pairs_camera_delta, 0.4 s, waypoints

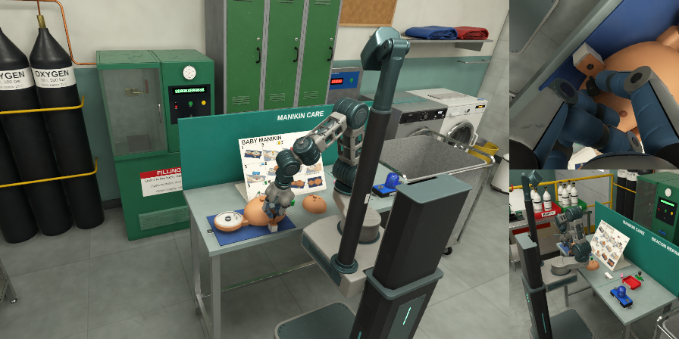R 79 173 1265, -13 75 65, -38 -65 67, 0, tips 0 20 129, 15 0 160, 0 -19 96, -15 0 160. Base. Camera 836, 5 -88 -47

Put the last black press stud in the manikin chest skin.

position x=-3 y=+12 z=+7 rotation rx=+0.1 ry=-0.1 rz=+0.7 thumb thumb_x=+0 thumb_y=+8 thumb_z=-9 index index_x=-16 index_y=+0 index_z=-8 middle middle_x=+0 middle_y=-4 middle_z=+2 ring ring_x=+16 ring_y=+0 ring_z=-8 | base forward=+0 left=+0 turn_left=+0.0
